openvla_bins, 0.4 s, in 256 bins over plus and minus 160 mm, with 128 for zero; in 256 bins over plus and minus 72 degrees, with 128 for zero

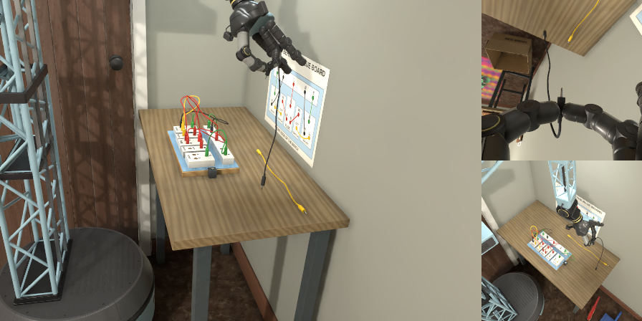R 70 -236 1046, 36 93 -2, 73 -26 63, 2, tips 0 -15 159, 30 104 172, 0 11 161, -30 101 174. Camera 616, 8 -89 -44

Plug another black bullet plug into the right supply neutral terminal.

127 172 166 114 154 135 1 128 128 128 128 124 130 128 128 128 128 128 128
